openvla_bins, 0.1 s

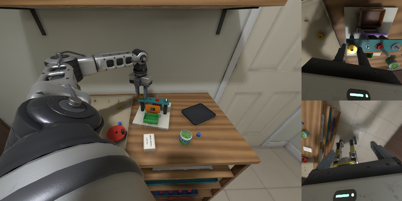R 365 130 48, 0 80 60, 60 48 -64, 110. L -52 -32 647, 0 80 60, 91 25 -33, 36. Base. Head 53 37. Camera 498, 0 -80 -60

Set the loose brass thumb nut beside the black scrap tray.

128 128 128 128 128 128 255 128 128 128 128 161 153 83 128 128 128 128 128
